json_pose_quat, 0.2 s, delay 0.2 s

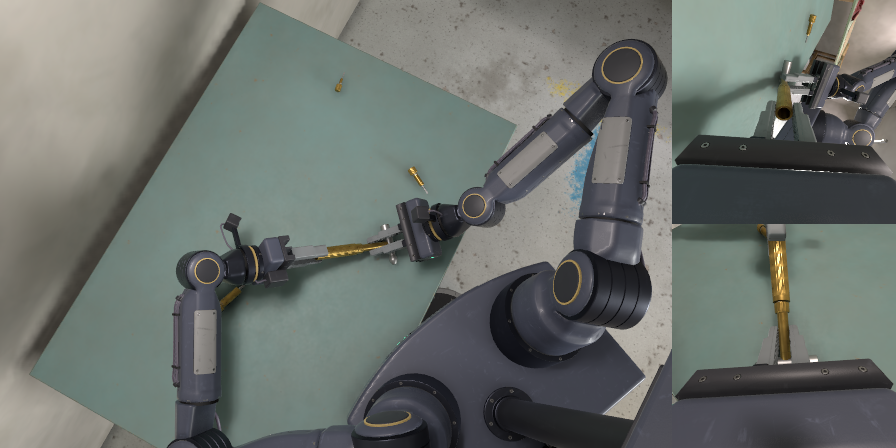R 350 -12 31, 33 76 -56, 91 -41 -1, 14. L 396 93 84, -36 -81 -46, -5 -47 88, 21. Base. Camera 216 189 1212, 18 -14 -97, -61 -79 0
{"right": {"position": [0.350, -0.012, 0.031], "rotation": [0.259, -0.742, -0.479, -0.392], "gripper": 0.014}, "left": {"position": [0.396, 0.093, 0.084], "rotation": [0.500, 0.846, -0.115, -0.147], "gripper": 0.021}, "base": [0.000, 0.000, 0.000]}

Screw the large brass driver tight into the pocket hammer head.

{"right": {"rotation": [0.260, -0.740, -0.480, -0.392], "gripper": 0.001}, "left": {"rotation": [0.504, 0.844, -0.120, -0.141], "gripper": 0.036}}
